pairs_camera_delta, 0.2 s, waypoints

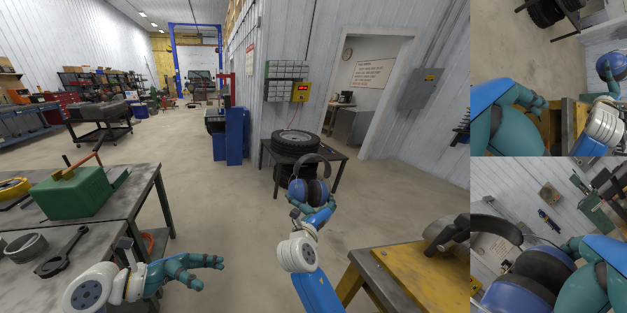R 252 135 544, 0 -45 89, 100 0 0, 96, tips 15 -22 117, 21 114 116, 4 113 120. L -57 262 356, 97 0 -26, -25 -24 -94, 96, tips 15 12 123, 21 -106 124, 4 -106 125. Base. Head 0 27. Camera 1545, 0 -89 -45

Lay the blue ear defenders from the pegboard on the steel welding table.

R: position x=+1 y=+0 z=+1 thumb thumb_x=+0 thumb_y=+25 thumb_z=+7 index index_x=-1 index_y=-13 index_z=+4 middle middle_x=+1 middle_y=-18 middle_z=+3 | L: position x=+1 y=+0 z=+1 rotation rx=+0.0 ry=+0.0 rz=+0.1 | base forward=+25 left=+0 turn_left=+0.2
